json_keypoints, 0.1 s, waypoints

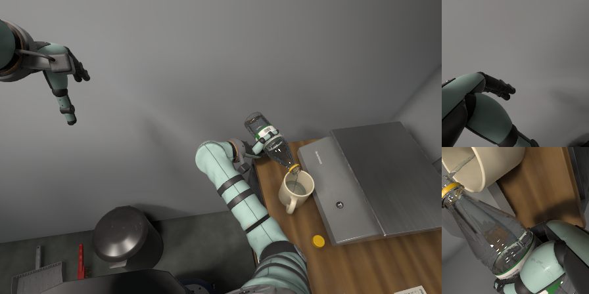R 462 -425 134, 32 -88 34, 12 -32 -94, 36, tips 12 14 104, 18 62 105, 4 62 105. L 405 -23 404, 0 0 -100, -100 0 0, 81, tips 13 10 103, 18 -89 104, 3 -90 105. Camera 82 -214 681, 56 -8 -83, -14 -99 0
{"right": {"points": [423.9, -319.0, 93.0, 458.7, -416.1, 160.5, 465.5, -434.0, 108.0], "thumb": [11.6, 13.7, 103.7], "index": [18.4, 62.2, 104.8], "middle": [4.1, 62.2, 105.4]}, "left": {"points": [405.4, -22.7, 524.2, 354.9, -22.5, 404.3, 455.5, -22.5, 404.1], "thumb": [12.7, 10.3, 103.3], "index": [17.8, -89.0, 104.3], "middle": [3.4, -89.5, 105.3]}}

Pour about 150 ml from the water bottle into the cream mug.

{"right": {"points": [424.0, -319.2, 96.7, 459.3, -418.5, 157.8, 464.6, -431.9, 118.8], "thumb": [14.9, 38.7, 97.8], "index": [17.2, 43.2, 99.7], "middle": [3.6, 50.9, 101.4]}, "left": {"points": [404.9, -21.8, 524.2, 354.5, -21.7, 404.3, 455.1, -21.7, 404.2]}}
